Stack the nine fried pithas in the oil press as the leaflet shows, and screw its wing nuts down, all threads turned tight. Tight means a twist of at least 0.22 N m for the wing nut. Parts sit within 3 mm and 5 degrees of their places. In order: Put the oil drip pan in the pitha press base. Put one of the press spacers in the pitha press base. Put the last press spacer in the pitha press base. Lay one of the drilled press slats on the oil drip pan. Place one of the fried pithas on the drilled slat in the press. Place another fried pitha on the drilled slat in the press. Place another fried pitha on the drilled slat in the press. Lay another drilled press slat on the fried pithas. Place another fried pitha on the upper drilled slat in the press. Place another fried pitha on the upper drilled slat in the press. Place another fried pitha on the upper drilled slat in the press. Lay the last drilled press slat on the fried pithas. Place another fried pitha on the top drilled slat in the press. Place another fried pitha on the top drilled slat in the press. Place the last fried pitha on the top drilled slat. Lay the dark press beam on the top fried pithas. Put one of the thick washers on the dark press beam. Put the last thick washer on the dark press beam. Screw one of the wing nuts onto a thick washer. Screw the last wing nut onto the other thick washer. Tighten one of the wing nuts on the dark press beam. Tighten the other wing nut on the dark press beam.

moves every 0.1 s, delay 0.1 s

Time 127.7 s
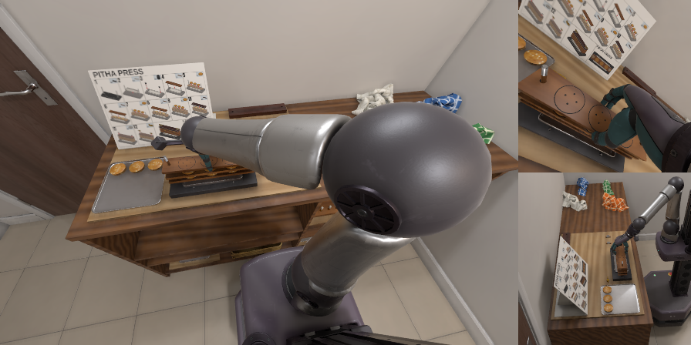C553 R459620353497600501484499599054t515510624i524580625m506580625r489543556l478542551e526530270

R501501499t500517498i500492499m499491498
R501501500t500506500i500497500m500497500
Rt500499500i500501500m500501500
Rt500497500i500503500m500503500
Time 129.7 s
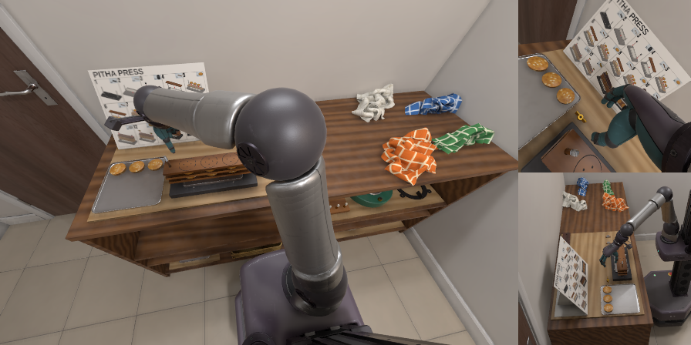C553 R419614366499600500449499586061t515509625i523585625m506585625r490540566l479539559e503538291

R434519495500482500500
R435522493500482500500
R436524492500482501500
R437526492500483501500
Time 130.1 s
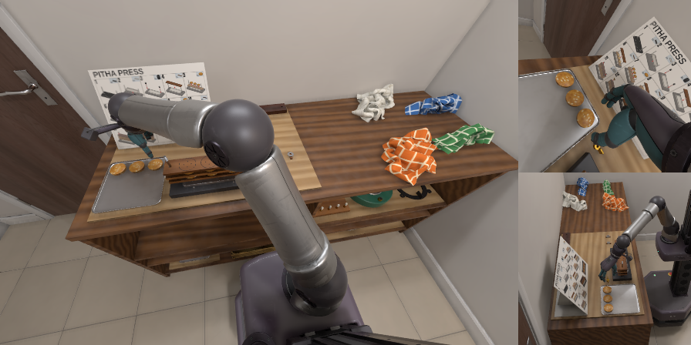C553 R398620365500600500433500574061t515509625i523585625m506585625r490540566l479539559e493546298

R437528492501484501500
R439529493501484500500
R441530494501485500500
R451527497500488500500
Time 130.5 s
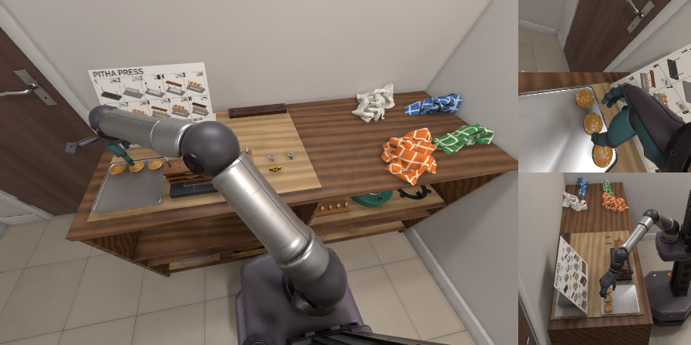C553 R374631363500600500419500558061t515509625i523585625m506585625r490540566l479539559e476566309

R462522498500491501500
R478512500500495501500
hold
hold
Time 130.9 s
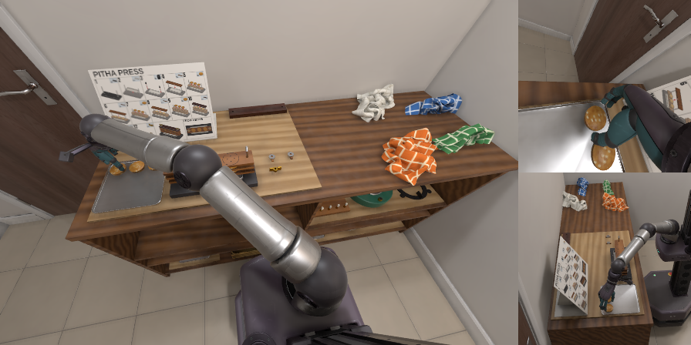C553 R364637363500600500414500551061t515509625i523585625m506585625r490540566l479539559e469579311

hold
hold
R501508499
R501516498
R501517498
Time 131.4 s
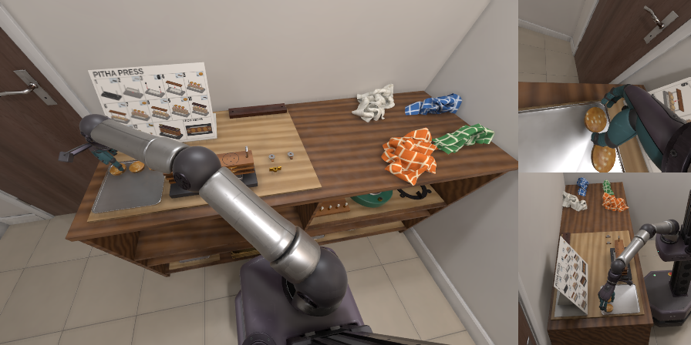C553 R364638363500600500414500551061t515509625i523585625m506585625r490540566l479539559e468580311

R501510499
hold
R502501499t500506500i500494500m500494500
Rt500502500i500499500m500499500
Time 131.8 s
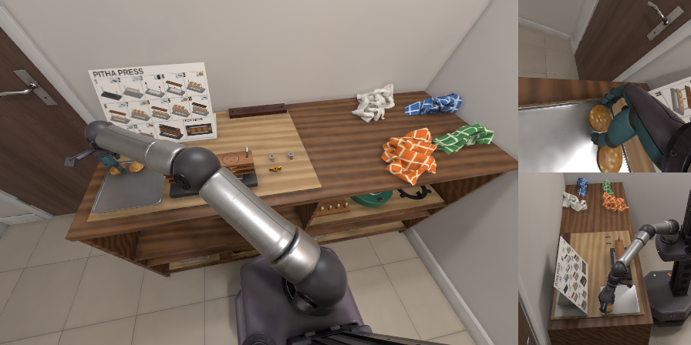C553 R363642363500600500414500551061t515509625i523585625m506585625r490540566l479539559e468581311

R501500499t500505500i500498500m500498500r500500498l500501499
Rt500504500i500498500m500498500r500500497l501501498
Ri500495500m500495500r500500501l500500501
Rt500499500i500495500m500495500
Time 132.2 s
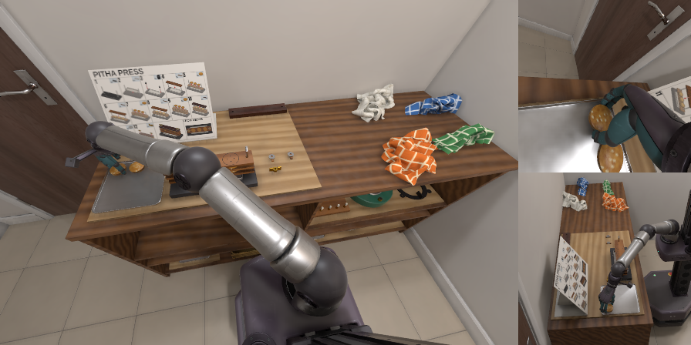C553 R363643363500600500414500551053t515514625i523582625m506582625r490540564l479540558e468581311

R502499499t500501500i501500500m500499500
Rt500505500i500500499r500500499l500500499
Rr500500497l501500497
R502497499t500506499i500498500m500499500
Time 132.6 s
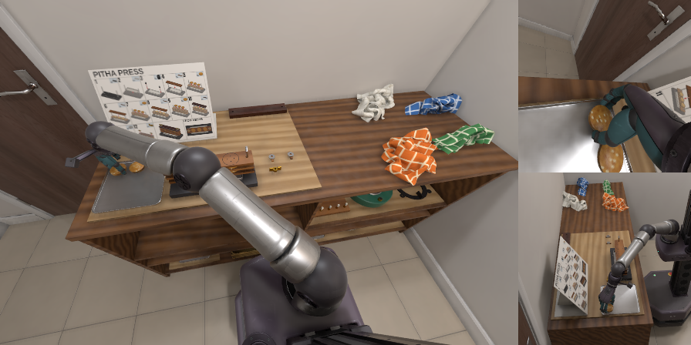C553 R364643363500600500414500551052t515513625i524580625m506580625r490540566l478539560e468581311

R503486499m500497499r500500497l501500497
R508472500i500497500l500501498
R522460501r500501498
R538456503
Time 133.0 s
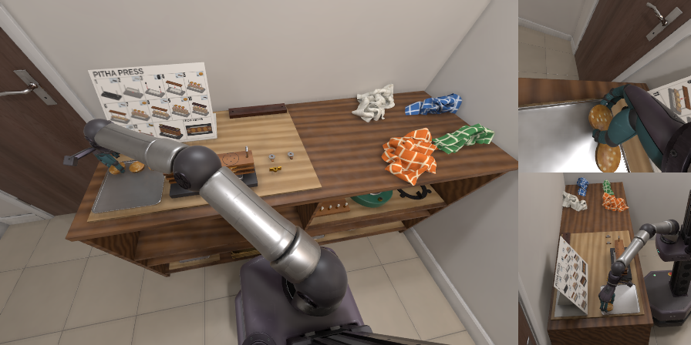C553 R364639363500600500414500551050t515515624i524580625m506580625r490540562l479539556e469579311

R552459503
R559463504
R563468502
R565470501
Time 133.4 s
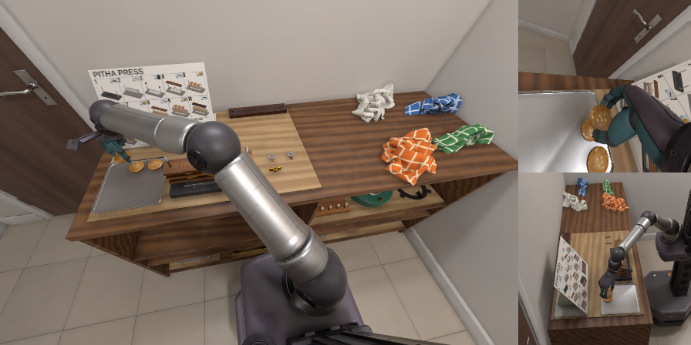C553 R379626364500600500414499551050t515515624i524579625m506580625r490541561l479540555e482561310

R566473500
R567475499
R567478497
R568480495
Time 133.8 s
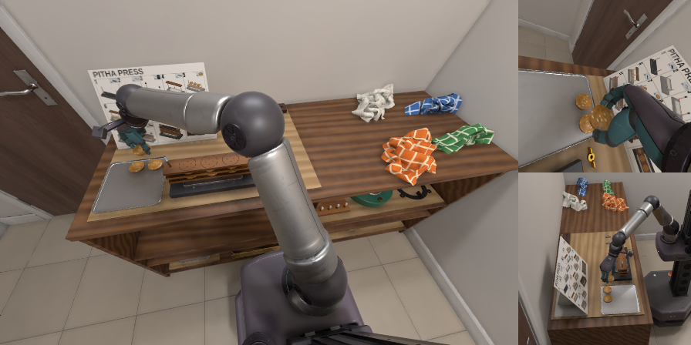C553 R401616364499600500414499551050t515515624i524579625m506580625r490541561l479540555e500546306

R568484492
R568487488
R564494480
R557501472
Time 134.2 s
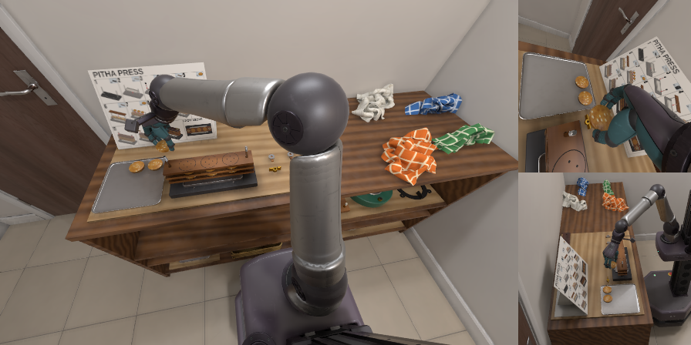C553 R424610362499600500414499551050t515515624i524579625m506580625r490541561l479540555e517537297

R540509468
R523513469
R510511479
hold
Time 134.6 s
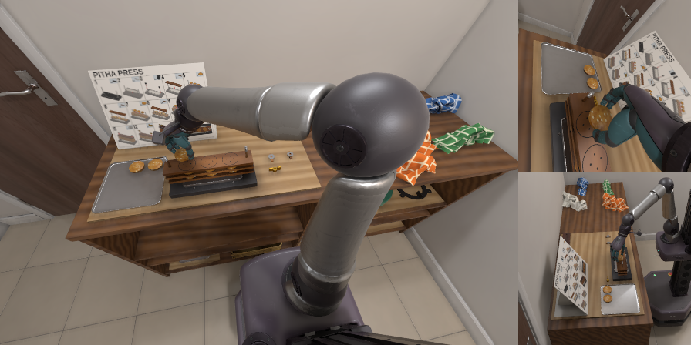C553 R439612352499600500414499551050t515515624i524579625m506580625r490541561l479540555e527531285

hold
hold
R501502499
R502505499
R502507499
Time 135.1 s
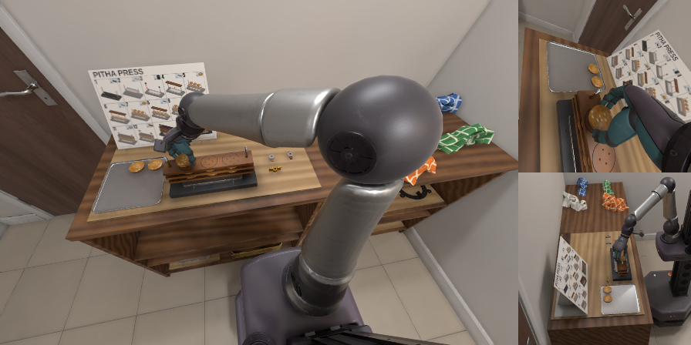C553 R440614350500600500414500551050t515515624i524579625m506580625r490541561l479540555e527531283

R502507500
R502506499
R502505499
hold
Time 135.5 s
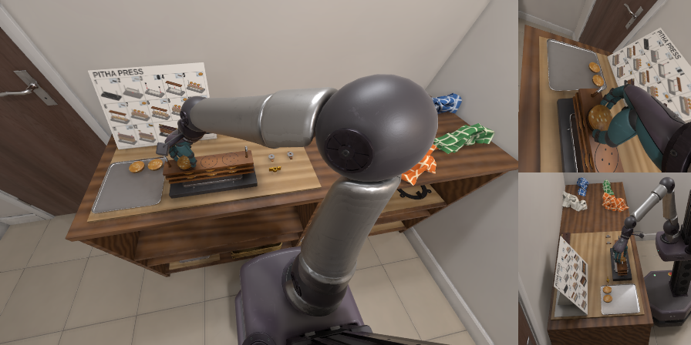C553 R440617350500600500414500551050t515515624i524579625m506580625r490541561l479540555e527531284

Rt501503500m500499500
R501500500t500501500i500499500
Rt500499500i500501500m500501500
R501500499t500497500i500504500m500503500
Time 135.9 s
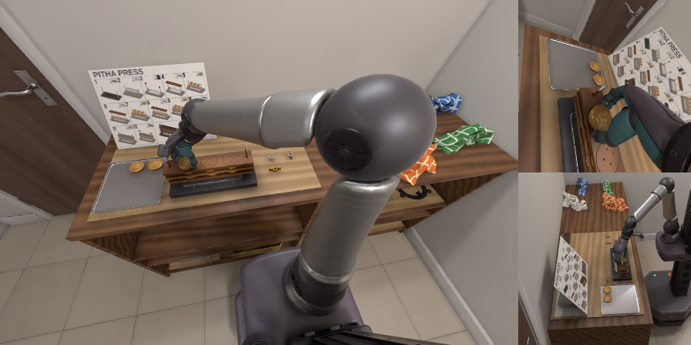C553 R440618350500600500414500551051t515514624i524579625m506580625r490541561l479540555e527531285

Rt500495500i500505500m500505500
Ri500504500
Rr500500502l500500502
Rr500499503
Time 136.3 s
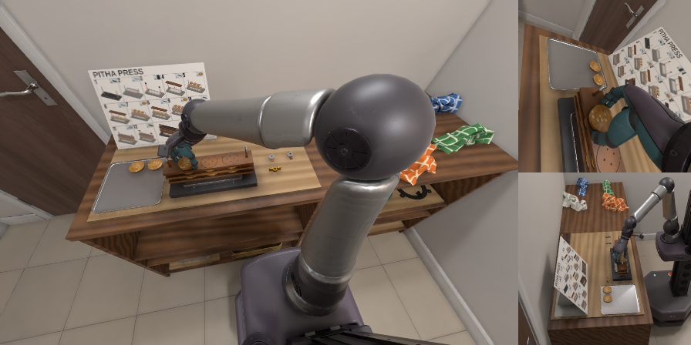C553 R440618350500600500414500551059t515510624i524584625m506585625r490541561l479540555e527531285

R501497500t500499500r500499503
R500488503r500500502l500500502
R496477508r500500502
R487474521500499500500
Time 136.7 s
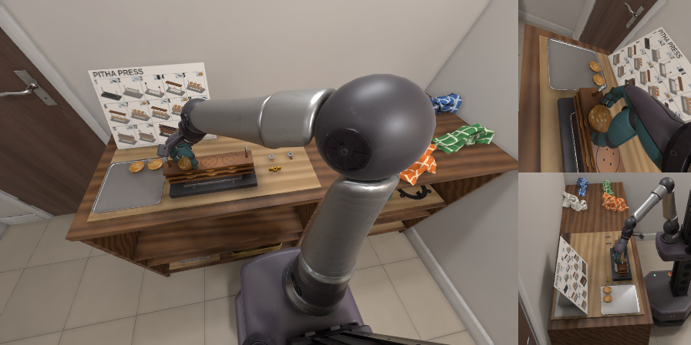C553 R440617350500600500414500551061t515509624i524585625m506585625r490540564l478540558e527531284

R475478533500497500500l500499501
R461491537500496500500
R452502533500495500500l501499501
R445514522500495500500
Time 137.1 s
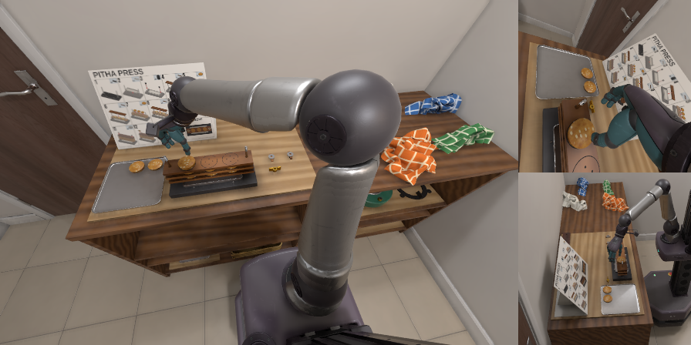C553 R433610359500600500413500549061t515508624i524585625m506585625r490540566l478539559e523534293

R443522513501495501500
R443528505501496501500
R445532500501496501500
R445534497501496501500
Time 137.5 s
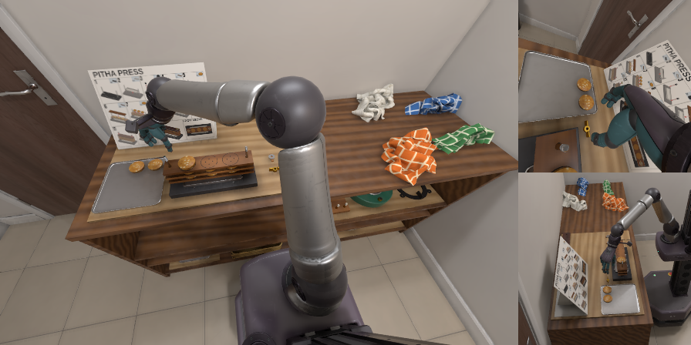C553 R413616366500600500410500544061t515508624i524585625m506585625r490540566l479539560e510543307

R446535496500495500500
R447534497500496500500
R449533498500496500500
R457528499501497501500
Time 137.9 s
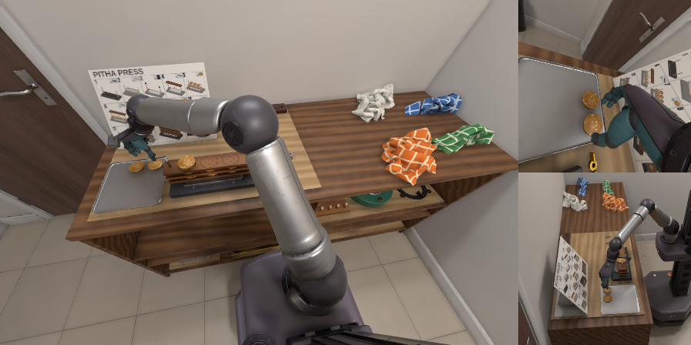C553 R394628365501600499408501539061t515508624i524585625m506585625r490540566l479539560e495555314

R466521501501497501500
R480511501
hold
hold
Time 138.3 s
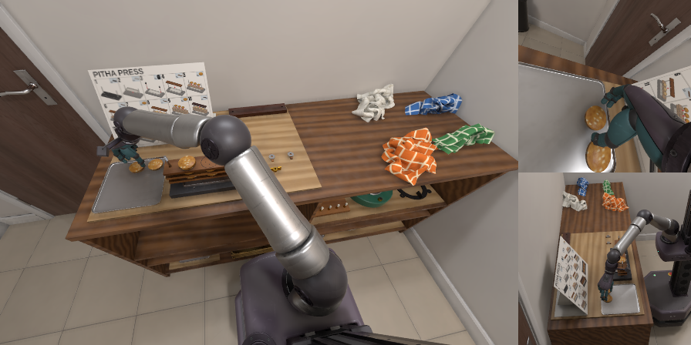C553 R381637366501600500407501536061t515508624i524585625m506585625r490540566l479539560e484566317

R501499499
hold
R501501499
R501508499
R501515499
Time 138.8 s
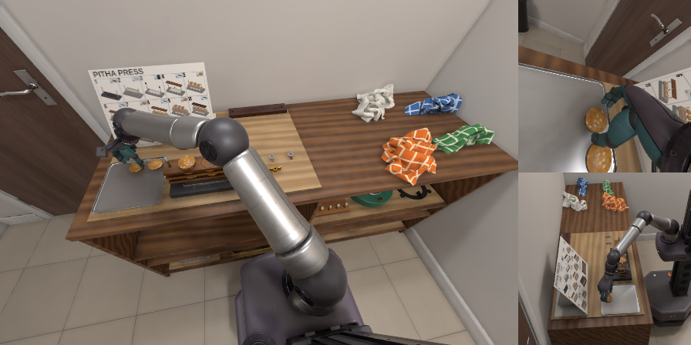C553 R380638366500600500406500535061t515508624i524585625m506585625r490540566l479539560e483566317

R501515500
R501510500
hold
Rt500506500i500495500m500494500
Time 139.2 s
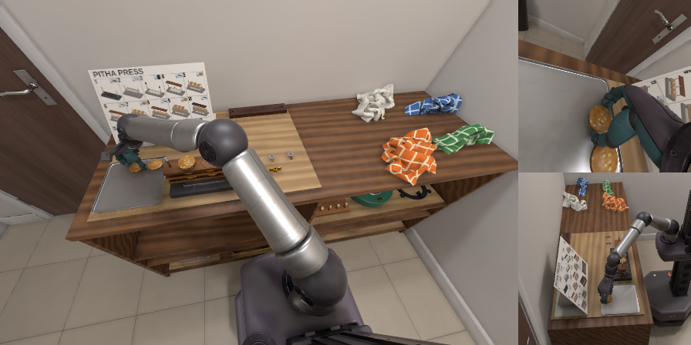C553 R380642366500600500406500535061t515508624i524585625m506585625r490540566l479539560e483568318

R501500499t500511500m500489500
Rt500505500i500495500m500494500
Rt500499500i500495500m500501500
Ri500499500m500501500
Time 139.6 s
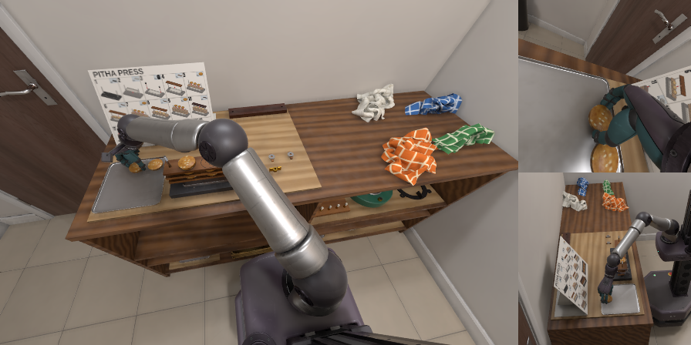C553 R380643366500600500407500535052t515513624i524580625m506580625r490540566l479539560e483568318

Rt500505500m500497500r500500499l500500499
Rr500500497l500500498
Ri499499500l500500497
R502497500i499498500r500500497
R505487502r500501498l500501498
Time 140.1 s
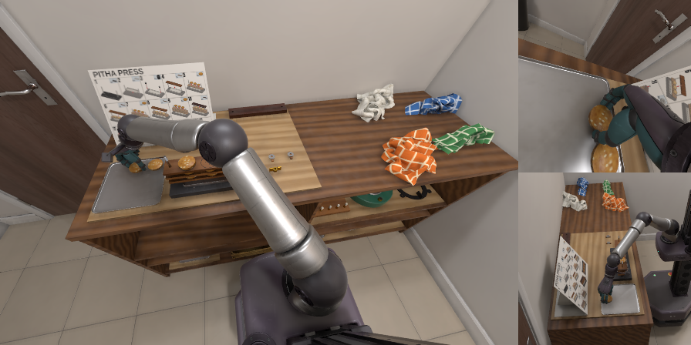C553 R380643366500600500406500535051t515513625i524580625m506579626r490540564l479539558e483568318

R511474506500501500500
R522461511m500497499r500501499l500501498
R535455514500502500500
R546455514500503500500
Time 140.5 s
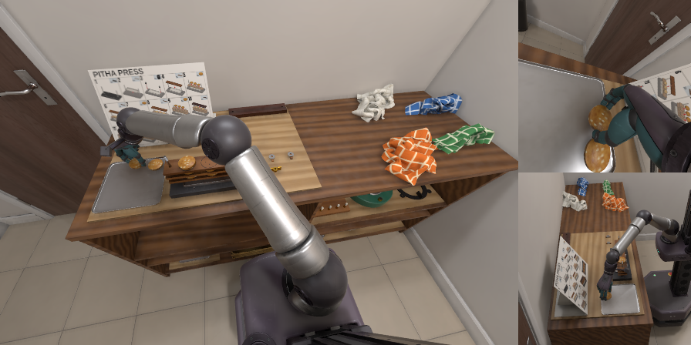C553 R385634368500600500407500536050t515513625i523579625m506579625r490541561l479540555e488562317

R553457510500503500500
R557461503500504500500
R560465498500504500500
R563470492500504500500
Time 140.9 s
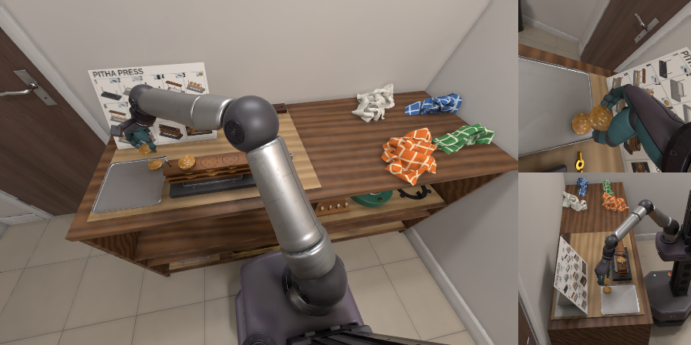C553 R400621371500600500408500539050t515513625i523579625m506579625r490541561l479540555e499553315

R565474488500504500500
R565479484499504500500
R566484480499505499500
R565489477499505499500
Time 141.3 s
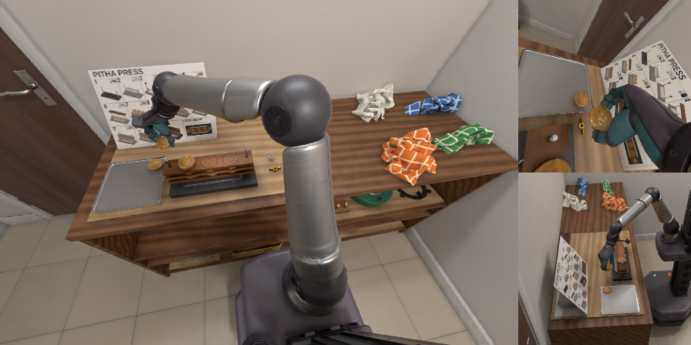C553 R421612368499600500410499544050t515513625i523579625m506579625r490541561l479540555e516540305

R565493475500505499500
R563499473500505500500
R560504473500506500500
R550510476499506500500
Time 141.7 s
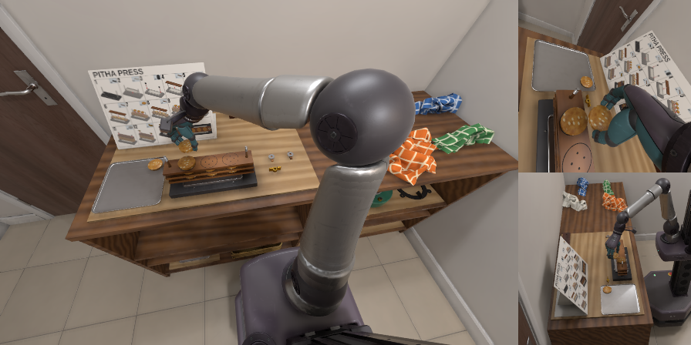C553 R443609360500600500413499549050t515513625i523579625m506579625r490541561l479540555e528532288

R537513481499505499500
R522511489
R510505494500502499500
hold
